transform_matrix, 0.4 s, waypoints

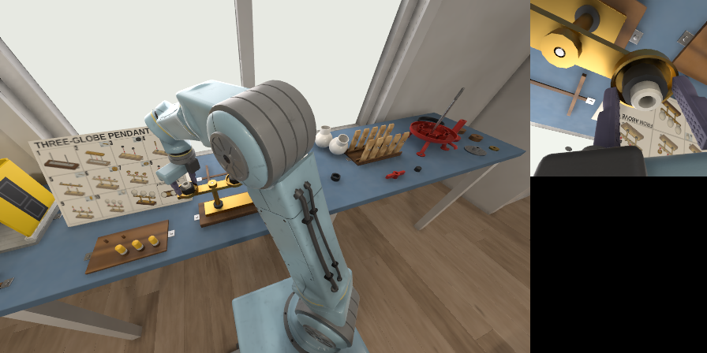R 469 249 1033, 0 0 -100, -63 77 0, 48. Base. Camera 18 158 1429, 69 -23 -69, -32 -95 0
matrix: -0.774 -0.633 0.003 0.469 -0.633 0.774 0.003 0.249 -0.004 0.000 -1.000 1.033; gripper: 0.048
base: 0.000 0.000 0.000

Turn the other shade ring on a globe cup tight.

matrix: -0.026 -1.000 0.001 0.479 -1.000 0.026 0.004 0.266 -0.004 -0.001 -1.000 1.033
